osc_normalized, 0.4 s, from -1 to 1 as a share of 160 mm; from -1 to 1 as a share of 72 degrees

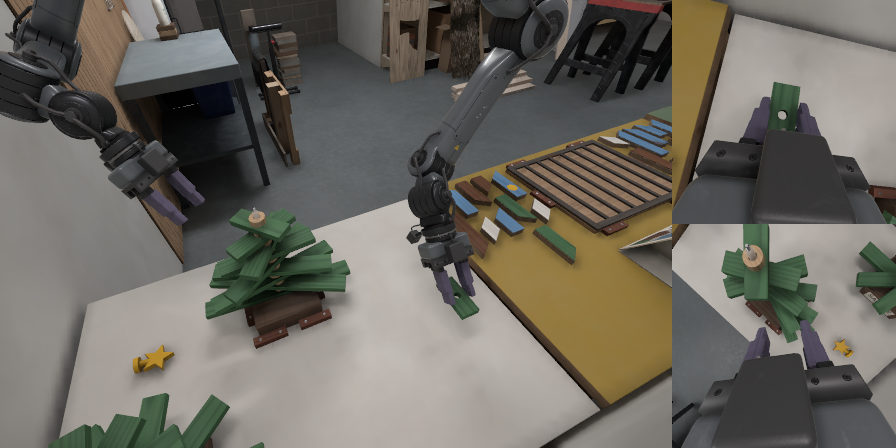R 293 -92 326, -1 52 -86, 100 3 1, 46. L 210 439 128, 53 45 -72, 65 -76 0, 39. Base. Camera 610 333 696, -66 -26 -70, -31 95 -6

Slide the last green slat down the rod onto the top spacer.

[0.235, -0.295, -0.168, -0.185, -0.025, 0.139, -0.32, 0.051, -0.446, 0.364, 0.001, -0.004, -0.042, 0.37, 0.000, 0.000, 0.000]
